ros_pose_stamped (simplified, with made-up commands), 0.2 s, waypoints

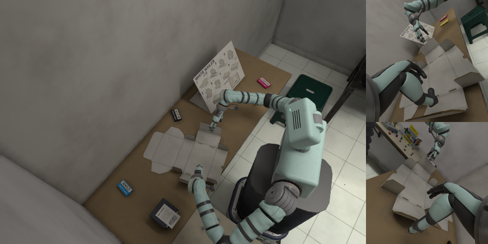R 447 -169 136, 3 12 -99, 28 95 12, 81, tips 14 -9 103, 17 88 104, 3 83 106. L 438 159 135, 4 -12 -99, -33 93 -13, 18, tips 14 -18 91, 14 -61 92, 5 -36 62. Base. Camera 260 633 1542, 24 -46 -86, -93 -36 -6
right_pose: {position: {x: 0.4474, y: -0.1687, z: 0.1355}, orientation: {x: 0.144, y: 0.988, z: 0.060, w: 0.008}}
right_gripper: {position: 0.0806}
right_thumb: {thumb_x: 0.0137, thumb_y: -0.0094, thumb_z: 0.1034}
right_index: {index_x: 0.0175, index_y: 0.0879, index_z: 0.1040}
right_middle: {middle_x: 0.0033, middle_y: 0.0834, middle_z: 0.1056}
left_pose: {position: {x: 0.4384, y: 0.1592, z: 0.1346}, orientation: {x: -0.170, y: 0.983, z: -0.062, w: 0.012}}
left_gripper: {position: 0.0177}
left_thumb: {thumb_x: 0.0136, thumb_y: -0.0182, thumb_z: 0.0906}
left_index: {index_x: 0.0139, index_y: -0.0606, index_z: 0.0919}
left_middle: {middle_x: 0.0053, middle_y: -0.0364, middle_z: 0.0620}
base: {forward: 0.0000, left: 0.0000, turn_left: 0.000}

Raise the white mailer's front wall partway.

right_thumb: {thumb_x: 0.0136, thumb_y: -0.0104, thumb_z: 0.1030}
right_index: {index_x: 0.0178, index_y: 0.0887, index_z: 0.1037}
right_middle: {middle_x: 0.0038, middle_y: 0.0896, middle_z: 0.1053}
left_thumb: {thumb_x: 0.0135, thumb_y: -0.0179, thumb_z: 0.0907}
left_index: {index_x: 0.0135, index_y: -0.0608, index_z: 0.0925}
left_middle: {middle_x: 0.0053, middle_y: -0.0364, middle_z: 0.0621}
